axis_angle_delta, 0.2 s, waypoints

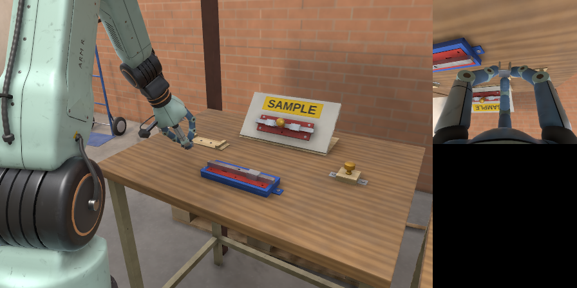R 465 115 80, 44 -14 -89, 70 67 24, 17, tips 0 -20 146, 15 10 146, -11 6 144. Base. Camera -238 -373 456, 79 44 -42, 47 -88 -5

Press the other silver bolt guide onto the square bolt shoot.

position: -0.7 -4.9 1.0; rotation: 0.00 0.01 -1.00 35.4; gripper: 0.0; thumb: 0.0 0.8 -0.3; index: -0.8 -0.9 -0.5; middle: 0.3 -0.2 -0.2
base: -0.1 0.0 0.0
